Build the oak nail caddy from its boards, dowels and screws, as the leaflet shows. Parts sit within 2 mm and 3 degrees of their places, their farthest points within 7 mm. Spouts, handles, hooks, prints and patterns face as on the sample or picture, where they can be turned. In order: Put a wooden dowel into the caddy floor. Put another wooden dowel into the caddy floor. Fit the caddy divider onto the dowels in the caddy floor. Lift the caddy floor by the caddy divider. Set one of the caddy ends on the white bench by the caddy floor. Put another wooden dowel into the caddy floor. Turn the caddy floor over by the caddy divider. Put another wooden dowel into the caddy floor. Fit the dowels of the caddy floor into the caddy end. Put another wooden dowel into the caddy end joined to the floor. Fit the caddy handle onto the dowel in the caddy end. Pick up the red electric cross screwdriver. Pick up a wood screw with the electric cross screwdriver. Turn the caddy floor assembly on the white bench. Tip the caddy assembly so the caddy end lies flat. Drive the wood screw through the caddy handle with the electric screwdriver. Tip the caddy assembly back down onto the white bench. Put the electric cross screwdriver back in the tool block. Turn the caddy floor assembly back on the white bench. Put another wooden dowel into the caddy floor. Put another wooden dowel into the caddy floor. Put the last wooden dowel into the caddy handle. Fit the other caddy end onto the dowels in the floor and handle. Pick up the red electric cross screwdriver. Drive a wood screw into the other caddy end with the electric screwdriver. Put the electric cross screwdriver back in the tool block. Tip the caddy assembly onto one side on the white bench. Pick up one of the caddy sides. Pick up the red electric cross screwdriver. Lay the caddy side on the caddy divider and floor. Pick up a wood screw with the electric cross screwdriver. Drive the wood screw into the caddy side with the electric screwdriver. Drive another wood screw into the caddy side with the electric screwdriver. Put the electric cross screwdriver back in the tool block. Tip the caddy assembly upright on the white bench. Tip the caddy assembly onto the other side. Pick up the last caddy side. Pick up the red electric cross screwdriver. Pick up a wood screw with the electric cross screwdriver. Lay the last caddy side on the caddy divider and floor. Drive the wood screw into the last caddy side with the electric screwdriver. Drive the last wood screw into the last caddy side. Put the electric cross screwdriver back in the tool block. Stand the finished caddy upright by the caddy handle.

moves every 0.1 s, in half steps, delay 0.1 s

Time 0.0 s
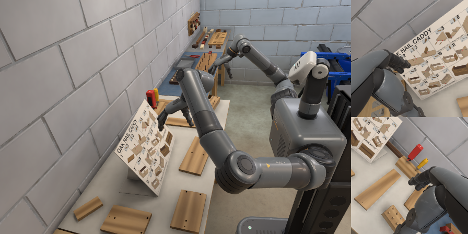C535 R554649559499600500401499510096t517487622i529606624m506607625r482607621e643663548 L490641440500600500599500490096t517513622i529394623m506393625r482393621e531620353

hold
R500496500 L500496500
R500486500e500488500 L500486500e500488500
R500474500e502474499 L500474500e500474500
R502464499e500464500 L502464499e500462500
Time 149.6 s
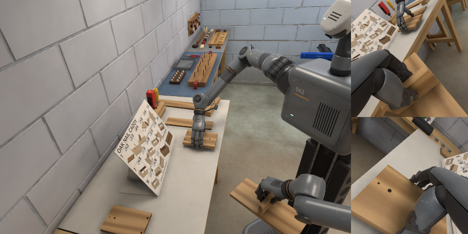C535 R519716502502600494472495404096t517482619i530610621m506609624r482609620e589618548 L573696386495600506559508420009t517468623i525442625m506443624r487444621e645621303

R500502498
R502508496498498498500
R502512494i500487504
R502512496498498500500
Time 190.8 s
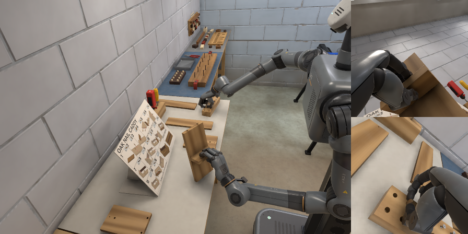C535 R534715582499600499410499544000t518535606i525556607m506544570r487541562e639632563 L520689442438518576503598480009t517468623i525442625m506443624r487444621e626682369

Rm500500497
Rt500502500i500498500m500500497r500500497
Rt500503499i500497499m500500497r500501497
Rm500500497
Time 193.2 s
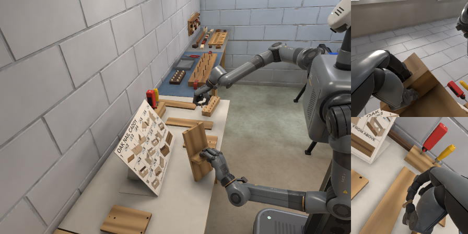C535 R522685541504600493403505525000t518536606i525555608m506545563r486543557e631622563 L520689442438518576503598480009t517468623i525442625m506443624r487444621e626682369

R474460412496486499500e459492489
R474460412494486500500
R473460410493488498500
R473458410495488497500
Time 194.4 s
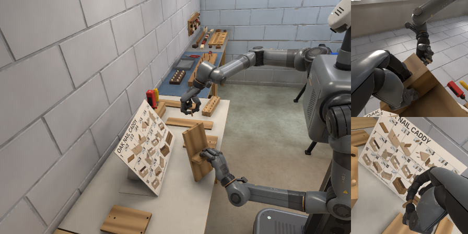C535 R505658481512598484401511495000t518536606i525555608m506545563r486543557e597619545 L520689442438518576503598480009t517468623i525441625m506443624r487444621e626682369

R474458412494488500500
R474460414496488499500
R477464415496488499500e456476442
R480476427496490499500
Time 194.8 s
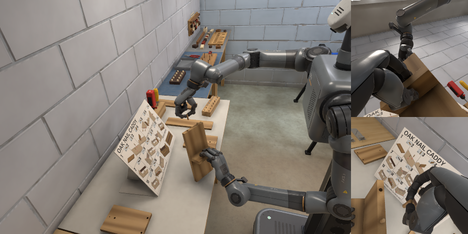C535 R500649462515597481402512486000t518536606i525555608m506545563r486543557e587615532 L520689442438518576503598480009t517468623i525441625m506443624r487444621e626682369

R487494443496492499500
R495512462
R501524481498498501500
R504526493
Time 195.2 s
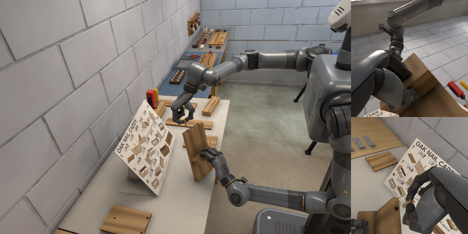C535 R498651452516597480402512481000t518536606i525555608m506545563r486543557e584615526 L520689442438518576503598480009t517468623i525441625m506443624r487444621e626682369

R505520496
hold
R500502500
hold
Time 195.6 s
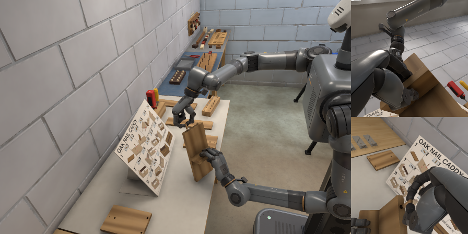C535 R499653452516597479402512481000t518536606i525555608m506545563r486543557e584617526 L520689442438518576503598480009t517468623i525441625m506443624r487444621e626682369

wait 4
R501500502
hold
hold
hold
R502502499501500502500
R502502499499500504500
R502502499498500507500
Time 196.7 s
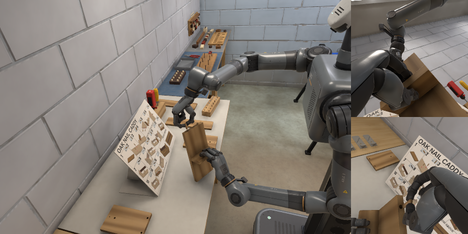C535 R499654452515597479402511481000t518536606i525555608m506545563r486543557e584617527 L520689442438518576503598480009t517468623i525441625m506443624r487444621e626682369

R502502499496500507500
R501506498496500507500
R501506498497500505500
R502510499499500502500
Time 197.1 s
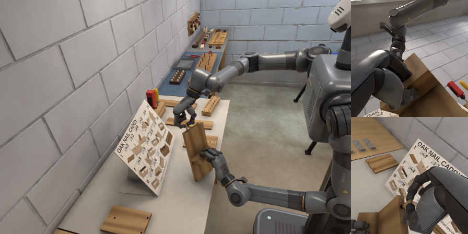C535 R499654452510597477402506481000t518536606i525555608m506545563r486543557e585619528 L520689442438518576503598480009t517468623i525441625m506443624r487444621e626682369

R502510499
R502508499
R502506499
L500502500
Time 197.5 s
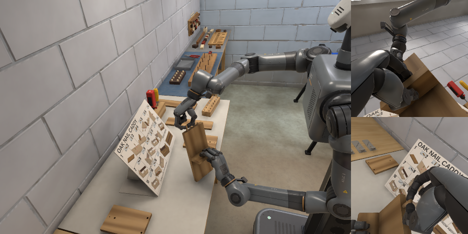C535 R499656451509597477402504481000t518536606i525555608m506545563r486543557e586620529 L520689442438518576503598480009t517468623i525441625m506443624r487444621e626682369

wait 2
Rt501502500i500498499
Rt500500501i500499500
Rt500499500i500501500
Rt500498500i500502500
Rt500497500i500503500
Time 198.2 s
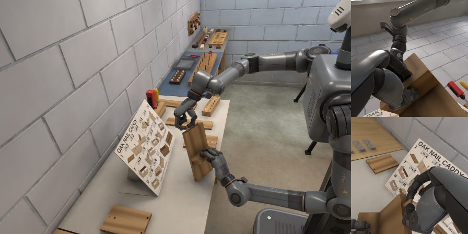C535 R500657451509597477402505481000t518535607i525557608m506545563r486543557e586621529 L520689442438518576503598480009t517468623i525441625m506443624r487444621e626682369

Rt500497500i500503500
Rt500497500i500503500
Ri500503500m500499505r500498504
Rt500498501i500503501m500500506r500497506
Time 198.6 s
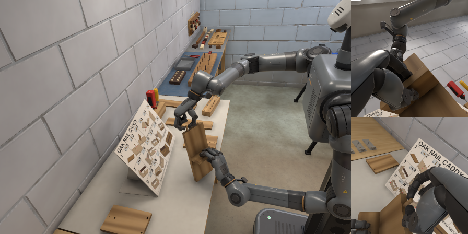C535 R500657451509597477402505481004t518532607i525560608m506544564r486543557e586621529 L520689442438518576503598480009t517468623i525441625m506443624r487444621e626682369

Rm500501507r500498507
Rm500500506r500499506 Lt507453472i497531483r500506497
Rt500499500m500500505r500500504
R498494501m500499504
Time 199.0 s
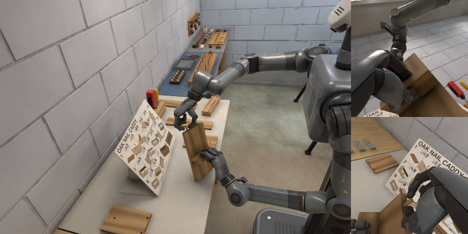C535 R500657451509597477402505481006t517530608i525562609m506544573r487540565e586621529 L520689442438518576503598480009t517468623i525441625m506443624r487444621e626682369

R497482503r500500501
R495474504r500500501
R491468505
R481472499503498497500
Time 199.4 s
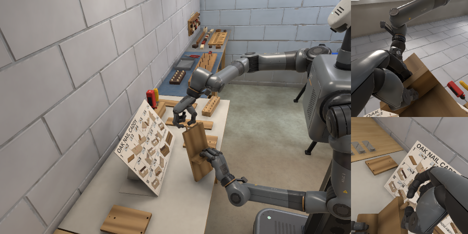C535 R498651452509597477402504481006t517530607i525562609m506544575r487540567e585618529 L520689442438518576503598480009t517468623i525441625m506443624r487444621e626682369

R469484493506498492500
R467498489506498492500
R478510488505498494500
R488516493
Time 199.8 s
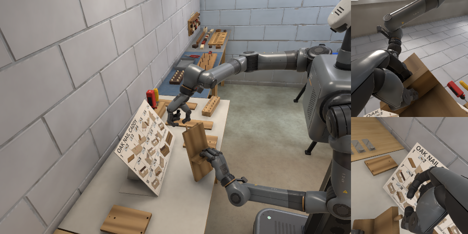C535 R493650450515597481403511480006t517530607i525562609m506544575r487540567e581615520 L520689442438518576503598480009t517467623i525441625m506443624r487444621e626682369

R497514497
R500510500
hold
hold
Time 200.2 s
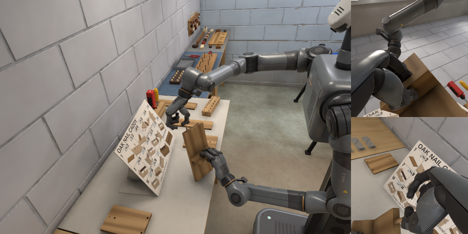C535 R492653450515597481403511480006t517530607i525562609m506544575r487540567e581616519 L520689442438518576503598480009t517468623i525441625m506443624r487444621e626682369

R500500500
hold
R500502500
R502506499
R503514497
R503520497e501504502
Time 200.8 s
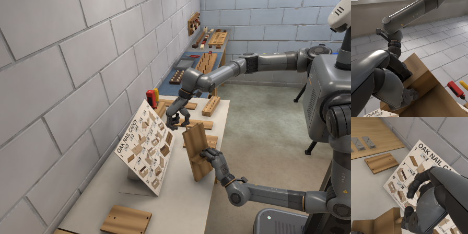C535 R492654449514597481403510480006t517530607i525562609m506544575r487540567e581616519 L520689442438518576503598480009t517468623i525441625m506443624r487444621e626682369

R505526496e498504501
R505530494501500498500
R505534494
R505536494t500499502 Li497531483r500506498
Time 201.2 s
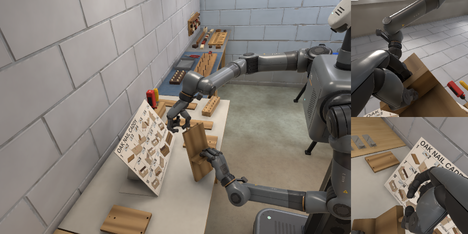C535 R493657449515597481403511480006t517530606i525562609m506544575r487540567e581617519 L520689442438518576503598480009t517468623i525441625m506443624r487444621e626682369

R505538494
R504538493t500499503
R505540494
R505540494t500499504
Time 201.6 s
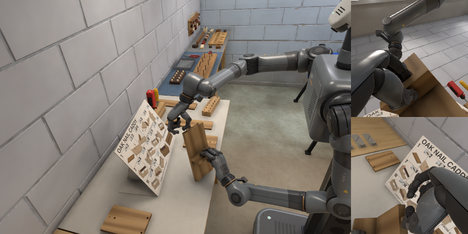C535 R493658448515597481403511480005t517531605i525562609m506544575r487540567e581618519 L520689442438518576503598480009t517468623i525441625m506443624r487444621e626682369

hold
Rt500498505
hold
Rt501497506
hold
R503538495
R503534495t501496505
R501524498t501496505
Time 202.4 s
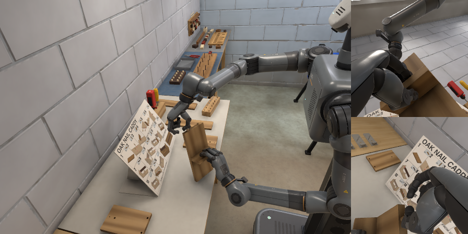C535 R493658448516597481403512480005t517531607i525562609m506544575r487540567e580617518 L520689442438518576503598480009t517468623i525441625m506443624r487444621e626682369

R499506502
R498484509499500504500
R501462518499496504500
R513450536499490504500t499500498 L498496501
